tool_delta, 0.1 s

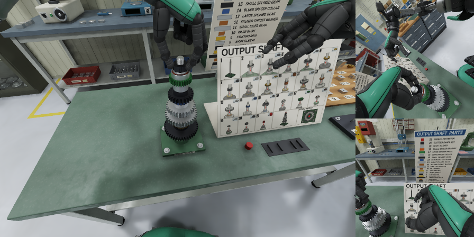R 200 130 289, -61 79 7, 10 -1 99, 32, tips 16 15 125, 15 79 126, 6 44 74, -10 40 66, -21 39 60. L 0 136 278, -1 100 0, -100 -1 8, 24, tips 18 -28 124, 23 -66 125, 5 -68 125, -10 -41 57, -22 -41 52. Base. Camera 431, -2 75 66, 100 3 0

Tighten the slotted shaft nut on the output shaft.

R499500500500500500499t500500500i500500500m500500500r500500500l500501499 L499499498501500556487t500501500i500499500m500499500r500500501l500500500 B500500500
